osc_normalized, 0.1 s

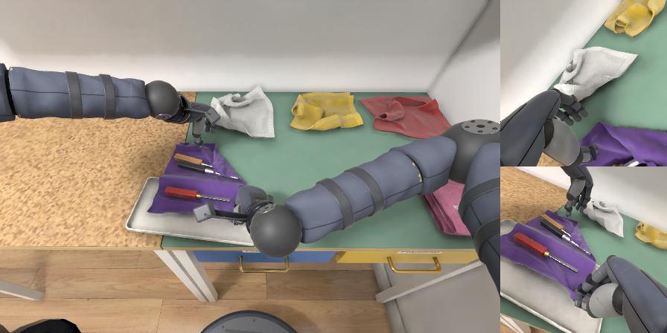R 369 58 840, -1 30 -95, 100 3 0, 0, tips 14 40 125, 21 50 125, 4 48 126, -13 47 122, -28 49 109. L 602 173 858, 1 0 -100, -97 26 -1, 46, tips 15 -16 124, 21 -77 125, 4 -77 125, -13 -77 122, -27 -80 110. Base. Head 5 52. Camera 126 6 1345, 61 5 -79, 9 -100 0

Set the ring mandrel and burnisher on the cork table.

[0.000, 0.000, 0.000, 0.000, 0.000, 0.000, 1.00, 0.000, 0.000, 0.000, 0.000, 0.000, 0.000, 0.000, 0.000, 0.000, 0.000, 0.000, 0.000, 0.000, 0.000, 0.000, -0.082, 0.018, 0.015, -0.001, 0.000, 0.010, 0.04, 0.000, 0.000, 0.000, 0.000, 0.000, 0.000, 0.000, 0.000, 0.000, 0.000, 0.000, 0.000, 0.000, 0.000, 0.000, 0.000, 0.000, 0.000, 0.000, 0.000]
